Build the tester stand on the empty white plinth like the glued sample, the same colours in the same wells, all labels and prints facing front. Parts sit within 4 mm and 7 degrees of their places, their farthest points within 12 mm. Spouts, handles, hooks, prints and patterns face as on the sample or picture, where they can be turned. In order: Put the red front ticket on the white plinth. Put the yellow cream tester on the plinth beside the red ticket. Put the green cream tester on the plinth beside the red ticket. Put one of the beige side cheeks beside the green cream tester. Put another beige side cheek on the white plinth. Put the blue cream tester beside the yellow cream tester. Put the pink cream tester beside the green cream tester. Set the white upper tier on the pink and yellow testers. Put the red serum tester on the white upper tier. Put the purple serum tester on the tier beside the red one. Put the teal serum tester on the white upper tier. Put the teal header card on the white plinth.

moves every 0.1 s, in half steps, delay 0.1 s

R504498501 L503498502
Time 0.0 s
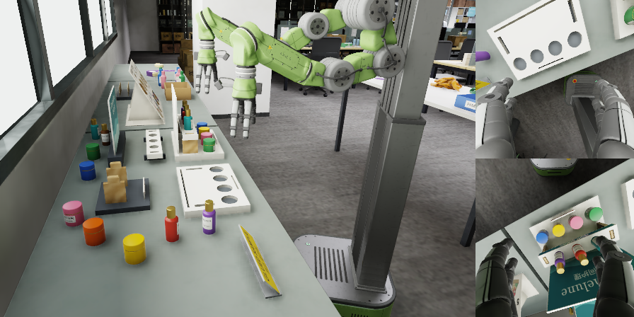C523 R469574604500600500481500402126t518426647i518574647m482574647r482426647e541539615 L505583502500600500519500598126t518574647i518426647m482426647r482574647e575545523

R504492501 L503492502
R506478502e499480502 L502480501e497482500
R505462504e499464502 L502464501e497466500
R505448504e497452500 L502448501e497454500
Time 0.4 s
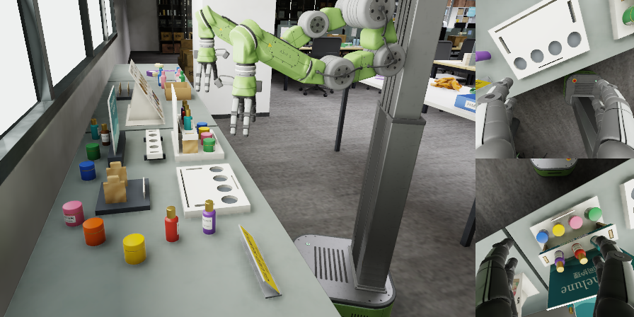C523 R469570604500600500482500402126t518426647i518574647m482574647r482426647e541535615 L505579502500600500519500598126t518574647i518426647m482426647r482574647e575541523

R506444502e497450500 L504444501e497448500
R506444502e497448500 L504444501e497448500
R507452500e500454500 L503454502e497454500
R506462502e502460501 L503466502e497464500
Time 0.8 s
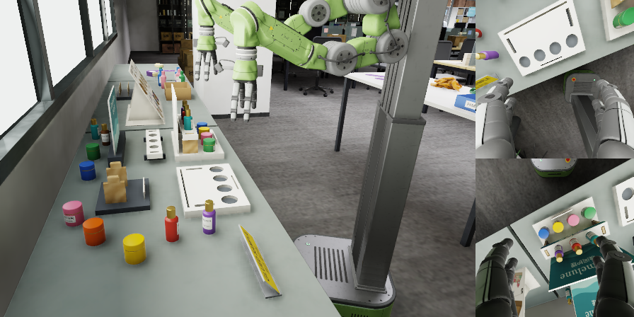C523 R469561605500600500482500402126t518426647i518574647m482574647r482426647e541527615 L505569502500600500519500598126t518574647i518426647m482426647r482574647e575533523

R506478502e502476501 L502482501e497482500
hold
L503498502
hold
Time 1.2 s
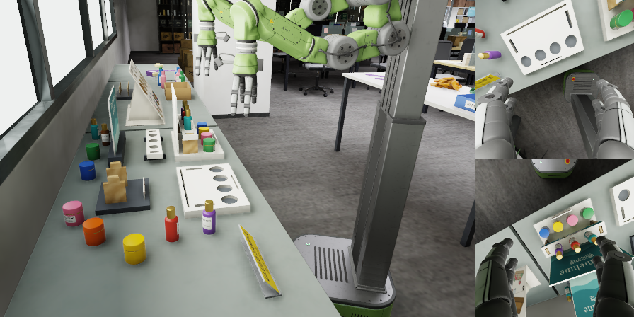C523 R469557604500600500481500402126t518426647i518574647m482574647r482426647e541522615 L505566502500600500519500598126t518574647i518426647m482426647r482574647e575529523

hold
R505498504
hold
hold
L502498501
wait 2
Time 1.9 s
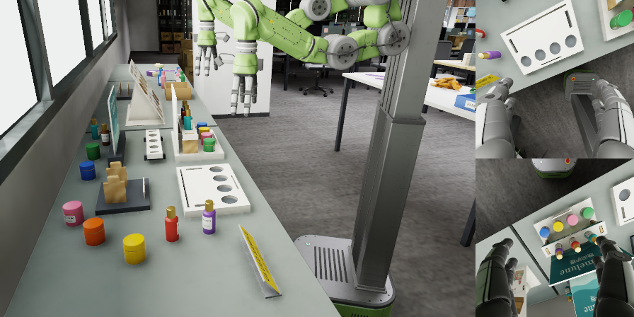C523 R469557605500600500482500402126t518426647i518574647m482574647r482426647e541522615 L505566502500600500519500598126t518574647i518426647m482426647r482574647e575528523

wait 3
R505498506
R504502511
R504506518
R504510525
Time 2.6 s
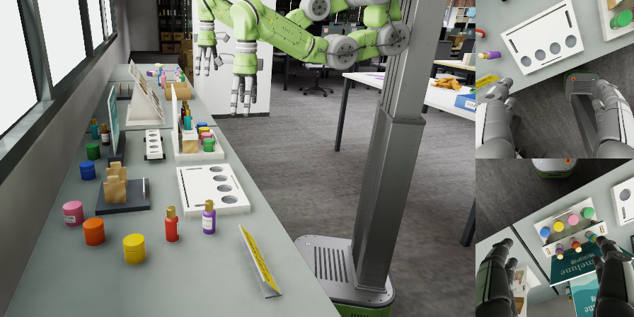C523 R469558605500600500482500402126t518426647i518574647m482574647r482426647e541523616 L505566502500600500519500598126t518574647i518426647m482426647r482574647e575528523

R505512534
R507512540
R509514544
R513518550
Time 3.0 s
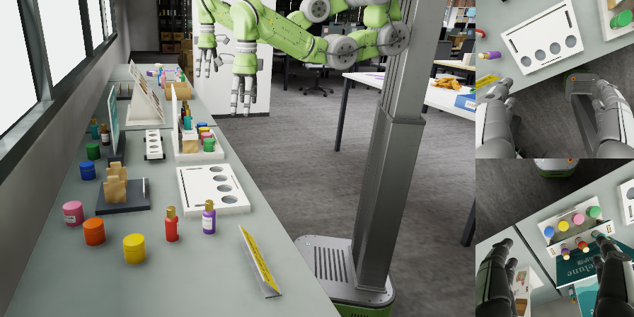C523 R469560612500600500481500402126t518426647i518574647m482574647r482426647e542525619 L505566502500600500519500598126t518574647i518426647m482426647r482574647e575528523

R516516555
R521516558
R525514559e517524530
R534514561
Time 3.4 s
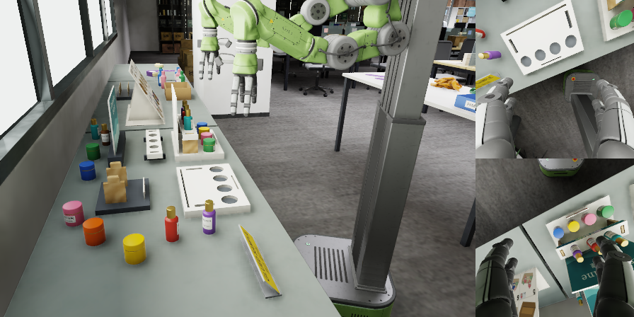C523 R472564623500600500481500402126t518426647i518574647m482574647r482426647e544529624 L505566502500600500519500598126t518574647i518426647m482426647r482574647e575528523

R537510563
R543508562
R548506559
R552500557e550480523 Le496510499
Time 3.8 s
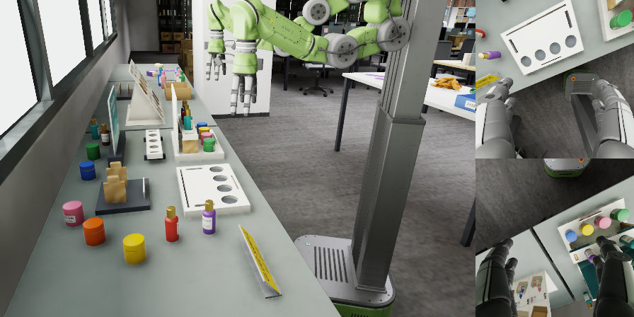C523 R479567637500600500482500402126t518426647i518574647m482574647r482426647e553534632 L505566502500600500519500598126t518574647i518426647m482426647r482574647e575527523

R559494555e552466521
R565484549e555446517
R573476543e559422512
R587468548498500486500e562426514
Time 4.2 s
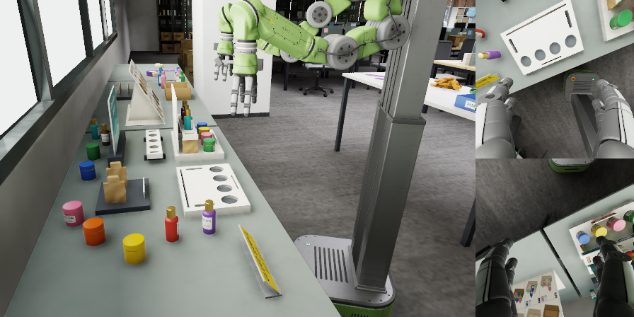C523 R485569646494600501481500402126t518426647i518574647m482574647r482426647e558539635 L505566502500600500519500598126t518574647i518426647m482426647r482574647e575528523

R609464562e581428519
R627456573e597422521
R646450585e613416523
R662444594
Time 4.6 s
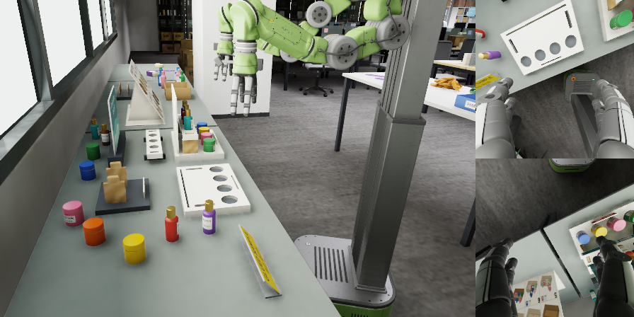C523 R485569646494600501481500402126t518426647i518574647m482574647r482426647e558539635 L505566502500600500519500598126t518574647i518426647m482426647r482574647e575528523

R675438600
R685434604
R689432608
R694430608
R695430610
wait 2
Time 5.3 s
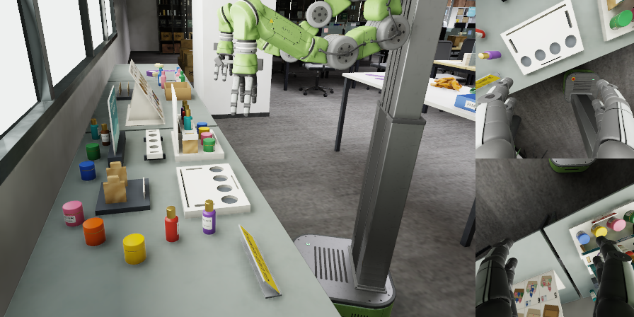C523 R485569646494600501481500402126t518426647i518574647m482574647r482426647e558539635 L505566502500600500519500598126t518574647i518426647m482426647r482574647e575528523

R656454605e620420530
R617478601e582446534
R576504595e559428535
R537528590e539380534
R507546588e515378536
R470546537e495380514
R450530493e489392492
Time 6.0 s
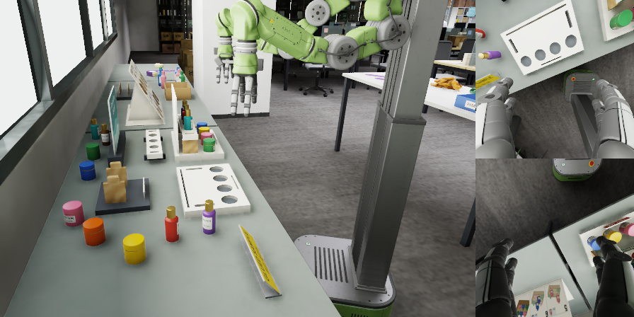C523 R485575657503600499481499402126t518426647i518574647m482574647r482426647e556536640 L505566502500600500519500598126t518574647i518426647m482426647r482574647e575528523

R464522491e498408493
R483510492e508420493
Re518432493
Re519436494
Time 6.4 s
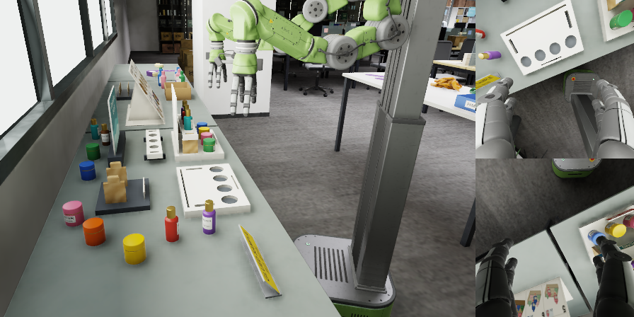C523 R478579656503600499481500402126t518426647i518574647m482574647r482426647e551530640 L505566502500600500519500598126t518574647i518426647m482426647r482574647e575528523

Re518434496
Re518432496
Re518432496
Re518432496
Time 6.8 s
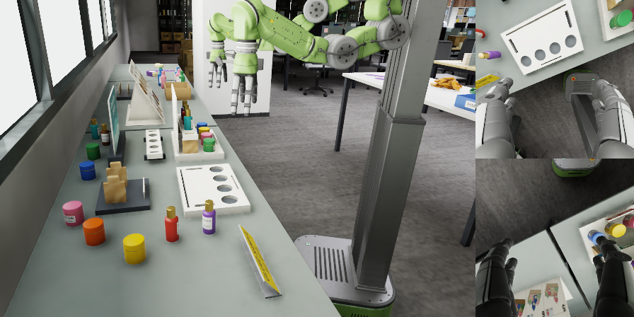C523 R478579656502600499481500402126t518426647i518574647m482574647r482426647e551531640 L505566502500600500519500598126t518574647i518426647m482426647r482574647e575528523

R504496498 L503494500
hold
hold
hold
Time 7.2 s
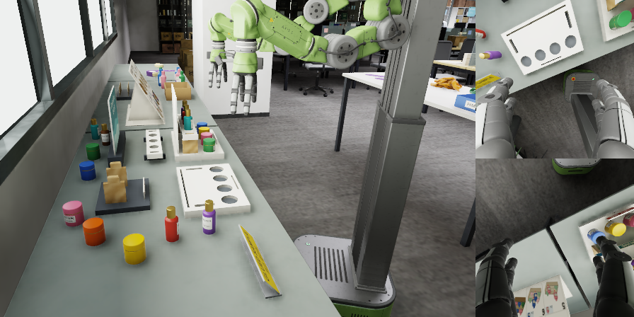C523 R478579656500600500481500402126t518426647i518574647m482574647r482426647e552532640 L505565502500600500519500598126t518574647i518426647m482426647r482574647e575528523

hold
hold
hold
R492480497
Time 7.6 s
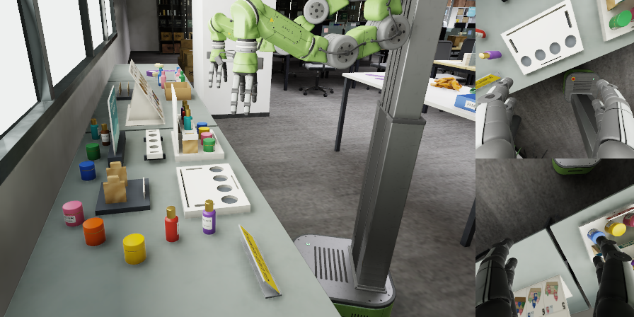C523 R478579656500600500481500402126t518426647i518574647m482574647r482426647e552532640 L505565502500600500519500598126t518574647i518426647m482426647r482574647e575528523

R482458497
R470432497
R466420502
R478428513
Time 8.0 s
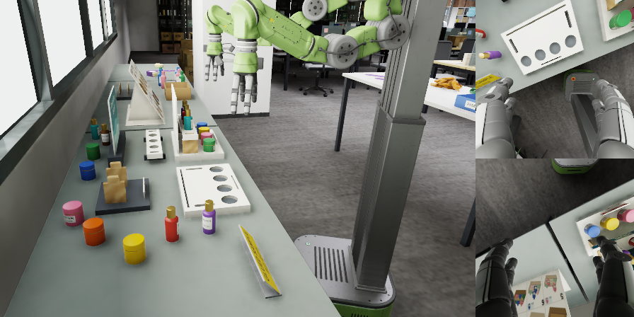C523 R472567655500600500482500402126t518426647i518574647m482574647r482426647e545524640 L505565502500600500519500598126t518574647i518426647m482426647r482574647e575528523

R496452525
R506472525
R508482519
R508490509
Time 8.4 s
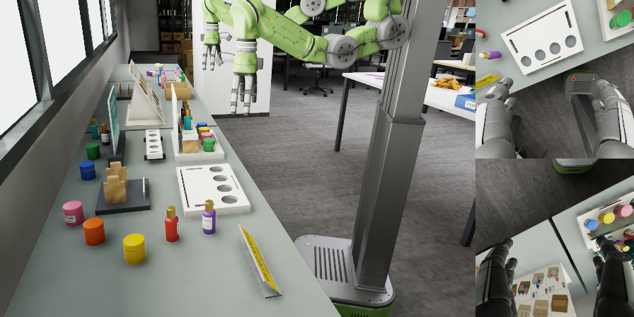C523 R471560659500600500481500402126t518426647i518574647m482574647r482426647e543520642 L505565502500600500519500598126t518574647i518426647m482426647r482574647e575528523

R506494505
hold
hold
hold
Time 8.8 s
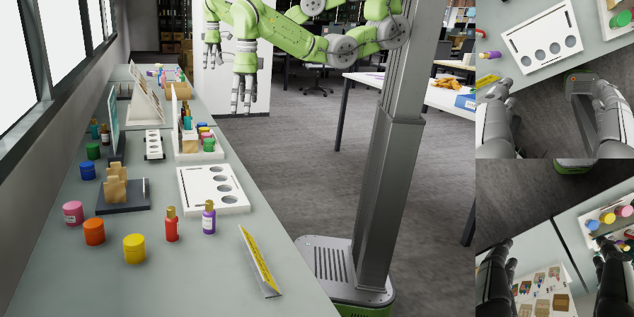C523 R471560660500600500481500402126t518426647i518574647m482574647r482426647e544520643 L505565502500600500519500598126t518574647i518426647m482426647r482574647e575528523

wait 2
R507500500
hold
Re500510500
hold
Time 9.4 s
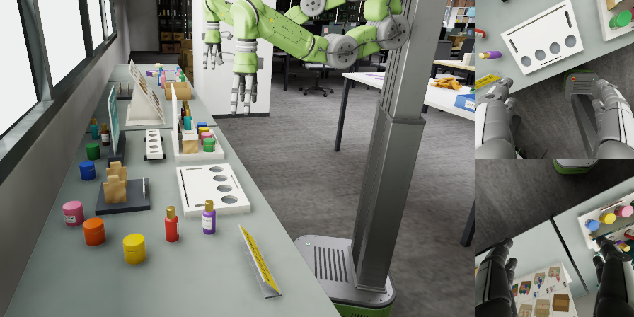C523 R472560661500600500481500402126t518426647i518574647m482574647r482426647e544520643 L505565502500600500519500598126t518574647i518426647m482426647r482574647e575528523

hold
B501500501
B505501505
B511503512
B517505519
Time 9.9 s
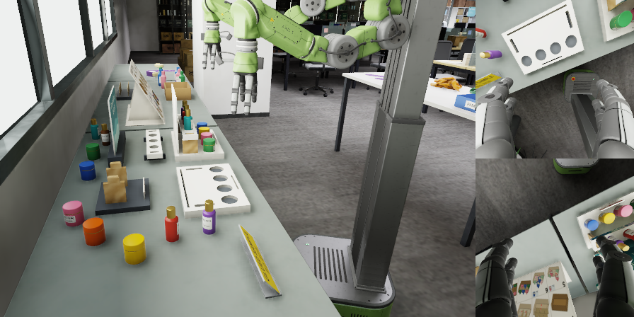C523 R469559658500600500483500401126t518426647i518574647m482574647r482426647e541520642 L505565501500600500517500599126t518574647i518426647m482426647r482574647e574528522

B524507526
B530509533
R498500496 B536511539
B540513544
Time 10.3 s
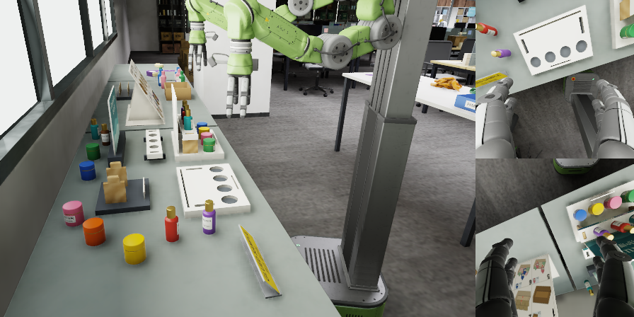C523 R449560642500600500492500400126t518426647i518574647m482574647r482426647e522520632 L499565489500600500508500600126t518574647i518426647m482426647r482574647e566528516

B544514548
B547516552
B550517555
B552517558
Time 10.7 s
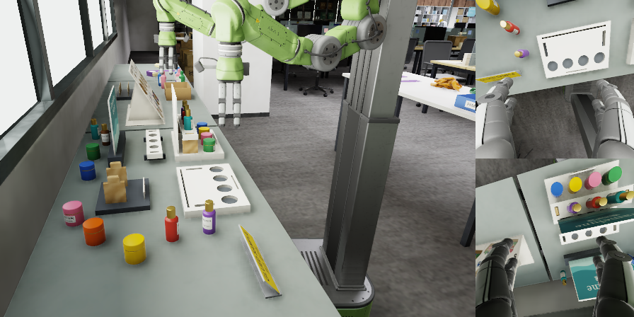C523 R424560617500600500505500400126t518426647i518574647m482574647r482426647e502520619 L493565471500600500495500600126t518574647i518426647m482426647r482574647e558528508

B553517559
B553518559
B553518559
B552517558
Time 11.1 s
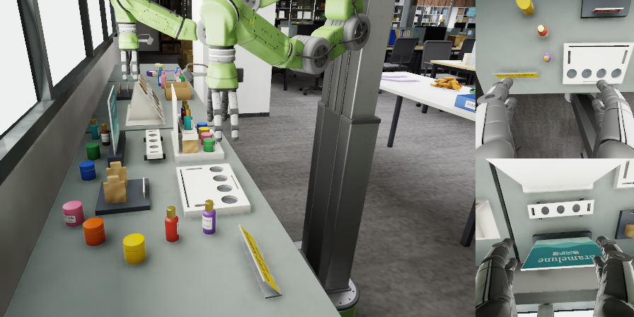C523 R397560578500600500522500402126t518426647i518574647m482574647r482426647e473520594 L489565446500600500478500598126t518574647i518426647m482426647r482574647e547528494

B550516555
B547515551
B543514548
B539512544
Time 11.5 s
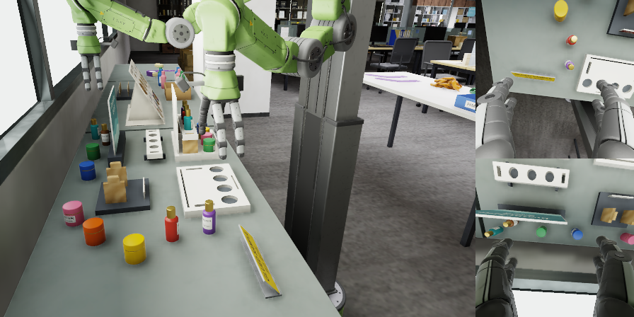C523 R376560534500600500539500408126t518426647i518574647m482574647r482426647e446520559 L490565420500600500461500592126t518574647i518426647m482426647r482574647e538528476

B534511538
B529509532
B523507525
B517505518
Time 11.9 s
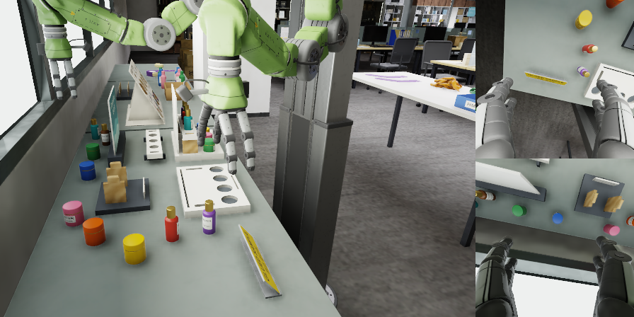C523 R368560510500600500547500412126t518426647i518574647m482574647r482426647e437520543 L493565407500600500453500588126t518574647i518426647m482426647r482574647e536528468

B510503511
hold
hold
hold
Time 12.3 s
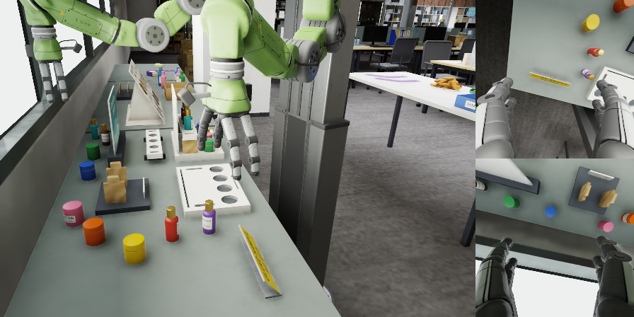C523 R366560502500600500549500413126t518426647i518574647m482574647r482426647e433520536 L494566403500600500451500587126t518574647i518426647m482426647r482574647e535528464

hold
hold
hold
hold
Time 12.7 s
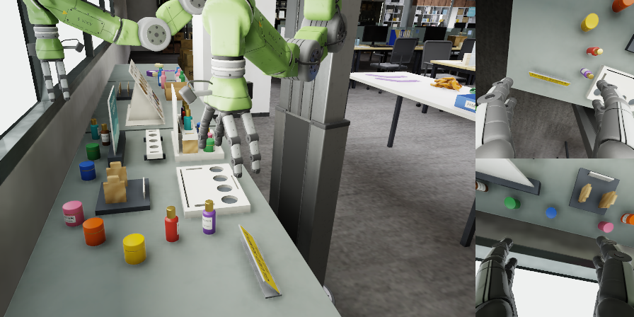C523 R367560503500600500549500413126t518426647i518574647m482574647r482426647e433520536 L494565403500600500451500587126t518574647i518426647m482426647r482574647e534528464

hold
hold
hold
R506498502500502500500
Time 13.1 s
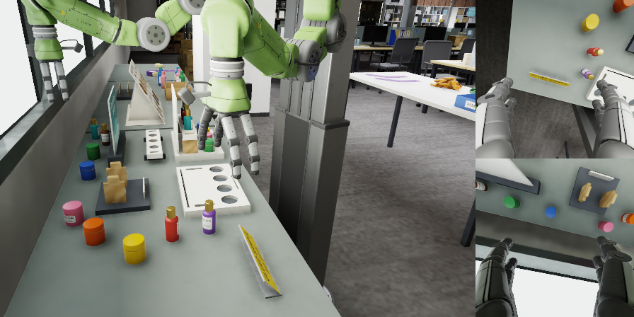C523 R367560503500600500549500413126t518426647i518574647m482574647r482426647e433520536 L494565403500600500451500587126t518574647i518426647m482426647r482574647e534528464

R510510493500514500500t500506500i500494500m500494500r500506500
R518528483500532500500t500512500i500488500m500488500r500512500
R528552473500562500500t500511500i500489500m500489500r500511500
R536568472500586500500t500509500i500489500m500489500r500511500
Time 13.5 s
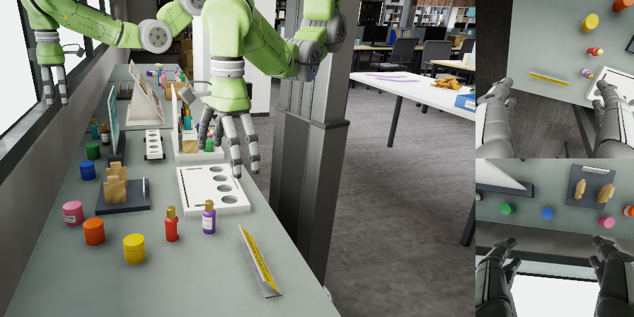C523 R369564501500600500534500406114t518435647i518565647m482565647r482435647e434522535 L494565403500600500451500587126t518574647i518426647m482426647r482574647e534528464

R542572491500598500500t500506500i500489500m500489500r500511500
R541566516499602502500t500505500i500489500m500489500r500511500
R537554540499604502500t500505500i500489500m500489500r500511500
R528540559500606500500t500507500i500489500m500489500r500511500
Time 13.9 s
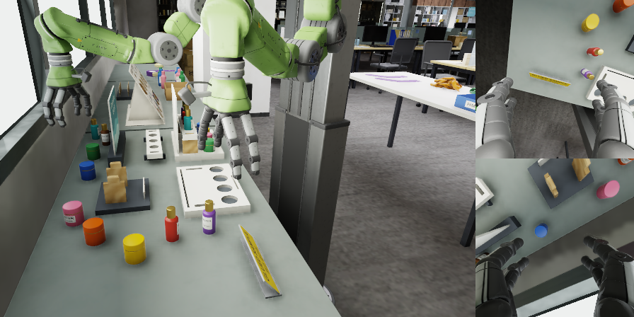C523 R377579500500600500464500407093t518443647i518552647m482552647r482448647e442531536 L494565403500600500451500587126t518574647i518426647m482426647r482574647e534528464

R519530567500606500500t500508500i500489500m500489500r500511500
R511528568500604500500t500509500i500489500m500489500r500511500
R502526567500604500500t500509500i500489500m500489500r500511500
R495526566500604500500t500509500i500495500m500495500r500505500
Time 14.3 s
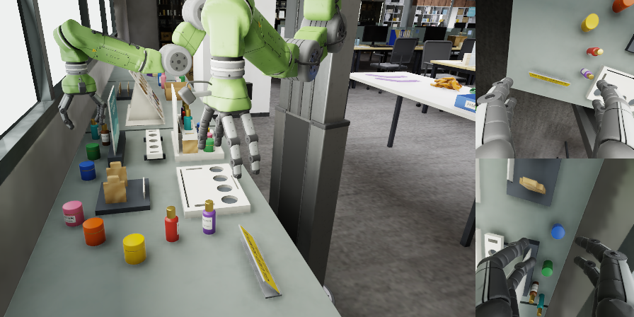C523 R380586513500600500410500457070t518453647i518539647m482539647r482461647e448540544 L494565403500600500451500587126t518574647i518426647m482426647r482574647e534528464

R489524564500604500500t500508500i500495500m500495500r500505500
R486526565500604500500t500510500i500496500m500496500r500504500
R482524564500606500500t500503500i500493499m500493499r500507499
R479526564500604500500t500513497i500478494m500478494r500522494
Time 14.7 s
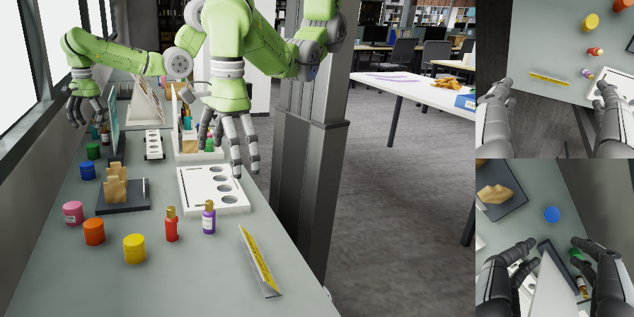C523 R377591527500600500405500531052t518465647i518532647m482532647r482468647e449543551 L494565403500600500451500587126t518574647i518426647m482426647r482574647e534528464

R476526565500604500500t500504500i500499500m500499500r500501500
R473528565502604501500t500502500i500505501m500505501r500495501
R472530567502604501500
R471534568502602501500
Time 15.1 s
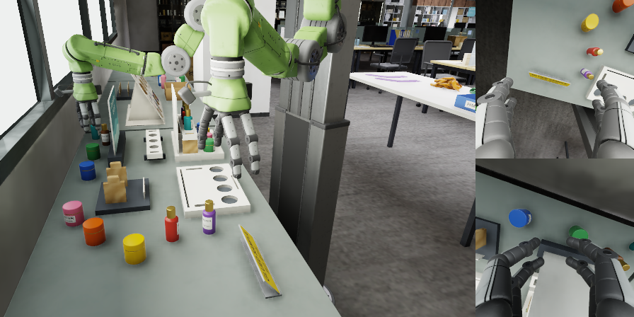C523 R371598540500600500453500588042t518470647i518528646m482528646r482472646e447543556 L494565403500600500451500587126t518574647i518426647m482426647r482574647e534528464

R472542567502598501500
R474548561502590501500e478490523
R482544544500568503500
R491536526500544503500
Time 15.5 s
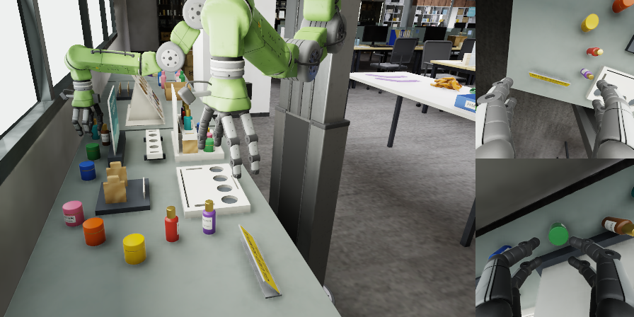C523 R365608554501600500523500597045t518469647i518530647m482530647r482470647e441540562 L494565404500600500451500587126t518574647i518426647m482426647r482574647e534528464

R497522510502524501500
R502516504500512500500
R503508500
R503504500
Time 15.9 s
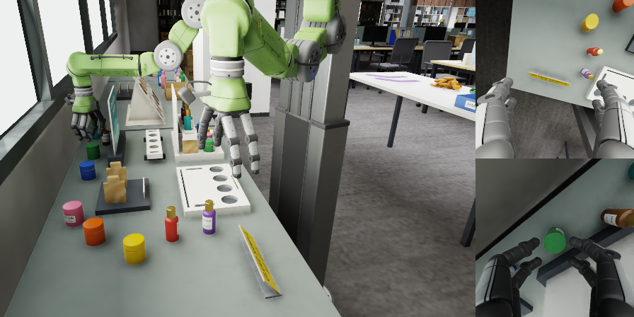C523 R364612556501600500535500594045t518469647i518530647m482530647r482470647e440539563 L494565403500600500451500587126t518574647i518426647m482426647r482574647e534528464

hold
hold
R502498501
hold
